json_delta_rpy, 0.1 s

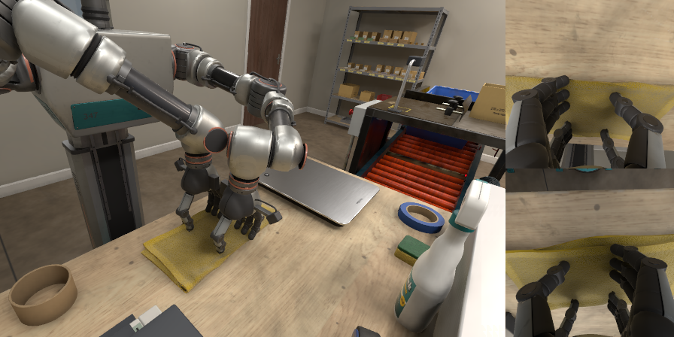R 496 5 24, 7 0 -100, -6 100 0, 62, tips 0 -41 145, 23 39 147, 0 39 147, -23 39 147. L 601 11 25, -10 -1 -99, 6 -100 0, 62, tips 0 41 145, 23 -39 146, 0 -39 147, -23 -39 147. Camera 912 -320 445, -56 68 -46, 74 67 8

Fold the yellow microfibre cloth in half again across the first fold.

{"left": {"position": {"x": 0.0, "y": -0.7, "z": -0.6}}}
